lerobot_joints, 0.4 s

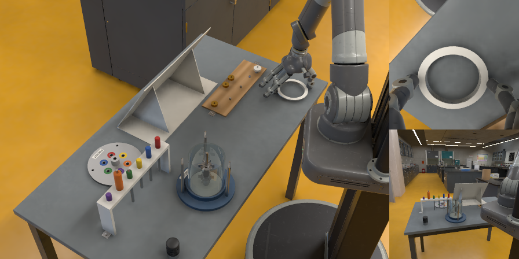R joints 76 35 6 122 -14 26 -94, 208 -416 24, 1 0 -100, 92 39 1, 120, tips 0 -74 176, 30 118 163, 0 69 179, -30 118 163. Torso joints 750. Base. Camera 291 1197 1431, 13 -67 -73, -98 -19 0
{"j1.pos": 76.1, "j2.pos": 35.3, "j3.pos": 6.0, "j4.pos": 122.4, "j5.pos": -14.3, "j6.pos": 26.3, "j7.pos": -94.0, "grip.pos": 79, "thumb_x.pos": 0.0, "thumb_y.pos": -74.4, "thumb_z.pos": 176.4, "index_x.pos": 30.3, "index_y.pos": 118.2, "index_z.pos": 162.6, "middle_x.pos": 0.0, "middle_y.pos": 68.8, "middle_z.pos": 178.7, "ring_x.pos": -30.3, "ring_y.pos": 117.9, "ring_z.pos": 162.8, "t1.pos": 749.6, "forward.pos": 0.0, "left.pos": 0.0, "turn_left.pos": 0.0}

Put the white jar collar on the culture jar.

{"j1.pos": 74.1, "j2.pos": 28.0, "j3.pos": 8.0, "j4.pos": 125.1, "j5.pos": -14.9, "j6.pos": 31.6, "j7.pos": -94.7, "grip.pos": 69, "thumb_x.pos": 0.0, "thumb_y.pos": -64.5, "thumb_z.pos": 177.1, "index_x.pos": 30.3, "index_y.pos": 105.1, "index_z.pos": 171.3, "middle_x.pos": 0.0, "middle_y.pos": 55.1, "middle_z.pos": 179.6, "ring_x.pos": -30.3, "ring_y.pos": 104.9, "ring_z.pos": 171.5, "t1.pos": 749.6, "forward.pos": 0.0, "left.pos": 0.0, "turn_left.pos": 0.0}
